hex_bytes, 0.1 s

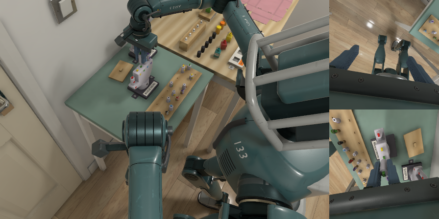R -50 691 665, 0 100 0, -84 0 54, 15. L -11 567 189, 0 100 0, 25 0 97, 110. Base. Camera 877, 5 84 54, 100 -5 0

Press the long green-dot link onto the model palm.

803800841800800800FFF800800800800800800000800800800
